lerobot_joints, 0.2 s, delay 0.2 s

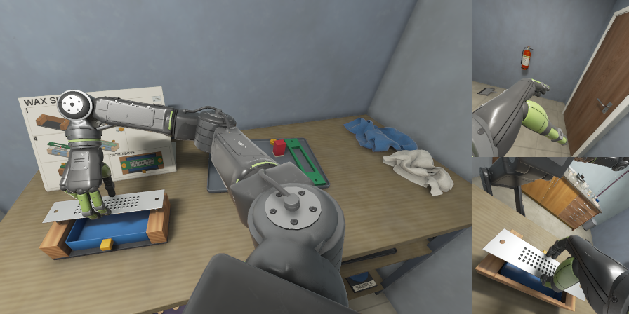R joints 76 47 -64 78 115 -102 -84, 464 -242 120, 0 0 -100, -50 86 0, 41, tips 15 20 124, 23 75 125, 6 78 126, -10 43 57, -22 41 52. L joints 127 60 -73 121 62 -98 123, 463 259 493, 78 -35 -52, -50 -84 -19, 96, tips 15 12 123, 21 -106 124, 4 -106 125, -13 -107 122, -28 -104 102. Torso joints 362. Base. Head -67 40. Camera 57 -78 520, 30 -71 -64, -92 -40 0
{"right_j1.pos": 76.2, "right_j2.pos": 47.2, "right_j3.pos": -63.9, "right_j4.pos": 78.4, "right_j5.pos": 115.0, "right_j6.pos": -102.2, "right_j7.pos": -84.0, "right_grip.pos": 43, "right_thumb_x.pos": 14.6, "right_thumb_y.pos": 20.2, "right_thumb_z.pos": 124.2, "right_index_x.pos": 22.9, "right_index_y.pos": 74.7, "right_index_z.pos": 125.2, "right_middle_x.pos": 6.1, "right_middle_y.pos": 77.7, "right_middle_z.pos": 125.6, "right_ring_x.pos": -10.1, "right_ring_y.pos": 43.0, "right_ring_z.pos": 56.5, "right_little_x.pos": -21.9, "right_little_y.pos": 41.4, "right_little_z.pos": 51.8, "left_j1.pos": 127.4, "left_j2.pos": 59.9, "left_j3.pos": -73.2, "left_j4.pos": 120.5, "left_j5.pos": 61.6, "left_j6.pos": -98.1, "left_j7.pos": 123.1, "left_grip.pos": 100, "left_thumb_x.pos": 15.1, "left_thumb_y.pos": 12.0, "left_thumb_z.pos": 123.1, "left_index_x.pos": 21.1, "left_index_y.pos": -105.7, "left_index_z.pos": 124.2, "left_middle_x.pos": 4.0, "left_middle_y.pos": -106.2, "left_middle_z.pos": 125.3, "left_ring_x.pos": -12.6, "left_ring_y.pos": -106.9, "left_ring_z.pos": 121.5, "left_little_x.pos": -28.2, "left_little_y.pos": -104.4, "left_little_z.pos": 102.2, "t1.pos": 361.6, "forward.pos": 0.0, "left.pos": 0.0, "turn_left.pos": 0.0, "pan.pos": -66.7, "tilt.pos": 39.8}

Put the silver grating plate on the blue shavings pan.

{"right_j1.pos": 75.8, "right_j2.pos": 45.2, "right_j3.pos": -64.2, "right_j4.pos": 76.5, "right_j5.pos": 114.1, "right_j6.pos": -101.9, "right_j7.pos": -85.2, "right_grip.pos": 27, "right_thumb_x.pos": 16.8, "right_thumb_y.pos": 39.6, "right_thumb_z.pos": 119.2, "right_index_x.pos": 22.3, "right_index_y.pos": 66.1, "right_index_z.pos": 123.7, "right_middle_x.pos": 6.0, "right_middle_y.pos": 67.2, "right_middle_z.pos": 122.5, "right_ring_x.pos": -10.2, "right_ring_y.pos": 43.2, "right_ring_z.pos": 56.2, "right_little_x.pos": -20.9, "right_little_y.pos": 41.5, "right_little_z.pos": 52.7, "left_j1.pos": 127.4, "left_j2.pos": 60.0, "left_j3.pos": -73.2, "left_j4.pos": 120.6, "left_j5.pos": 61.7, "left_j6.pos": -98.1, "left_j7.pos": 123.1, "left_grip.pos": 100, "left_thumb_x.pos": 15.1, "left_thumb_y.pos": 12.0, "left_thumb_z.pos": 123.1, "left_index_x.pos": 21.1, "left_index_y.pos": -105.7, "left_index_z.pos": 124.2, "left_middle_x.pos": 4.0, "left_middle_y.pos": -106.2, "left_middle_z.pos": 125.3, "left_ring_x.pos": -12.6, "left_ring_y.pos": -106.9, "left_ring_z.pos": 121.5, "left_little_x.pos": -28.2, "left_little_y.pos": -104.4, "left_little_z.pos": 102.2, "t1.pos": 361.7, "forward.pos": 0.1, "left.pos": 0.0, "turn_left.pos": 0.0, "pan.pos": -66.7, "tilt.pos": 39.8}
